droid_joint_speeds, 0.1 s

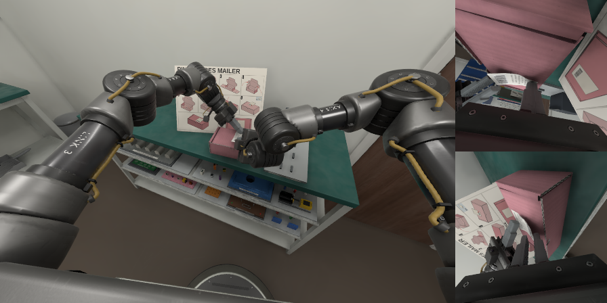R joints 101 9 -104 118 -68 -53 102, 573 9 88, 78 32 -54, -59 12 -80, 12. L joints 98 6 -111 45 -50 58 48, 655 8 81, -20 -68 -71, 97 -23 -5, 0. Torso joints 587. Base. Head 6 46. Camera 130 9 485, 70 7 -71, 11 -99 0

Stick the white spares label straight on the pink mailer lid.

[0.28, -0.33, -0.47, 0.28, -0.13, -0.07, 0.86, 1.00, 0.01, -0.01, -0.01, -0.02, 0.00, 0.02, 0.01, 1.00, -0.005, 0.000, 0.000, 0.00, 0.00, 0.00]
